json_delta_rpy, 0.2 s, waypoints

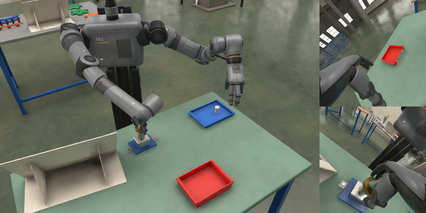R 458 112 121, 1 -1 -100, -89 -45 -1, 65, tips 17 6 124, 27 87 125, 6 87 124, -13 40 66. L 462 519 283, 1 1 -100, -100 0 -1, 96, tips 17 13 122, 29 -106 123, 6 -107 125, -13 -40 67. Base. Camera 1374 169 960, -78 3 -62, 6 100 -3

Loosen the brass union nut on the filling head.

{"right": {"position": {"x": -0.4, "y": -0.7, "z": -0.1}, "rotation": {"roll": 0.5, "pitch": -0.1, "yaw": -26.5}, "thumb": {"thumb_x": -0.1, "thumb_y": 0.1, "thumb_z": 0.0}, "index": {"index_x": 0.3, "index_y": 0.0, "index_z": 0.0}, "middle": {"middle_x": 0.0, "middle_y": 0.1, "middle_z": -0.1}, "ring": {"ring_x": 0.0, "ring_y": 0.0, "ring_z": 0.1}}, "left": {"position": {"x": -0.1, "y": -0.5, "z": 0.3}, "thumb": {"thumb_x": 0.0, "thumb_y": -0.3, "thumb_z": 0.1}, "ring": {"ring_x": 0.2, "ring_y": 0.0, "ring_z": -0.1}}}
